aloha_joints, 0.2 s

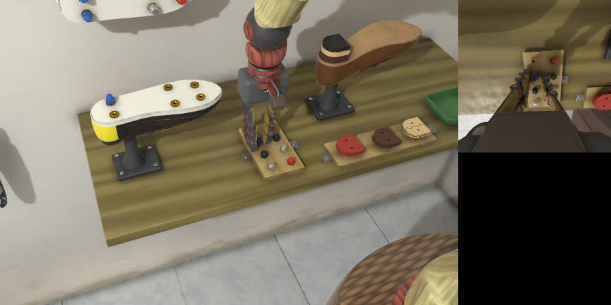R joints 2 23 39 88 0 30 6, 586 -21 37, 1 0 -100, -14 -99 0, 23. Torso joints 245. Camera -60 391 787, 61 -32 -72, -45 -89 1
[0.040, 0.398, 0.680, 1.532, 0.002, 0.518, 0.100, 0.18, 0.245]

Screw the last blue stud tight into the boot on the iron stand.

[0.042, 0.400, 0.680, 1.530, 0.018, 0.517, 0.084, 0.07, 0.245]
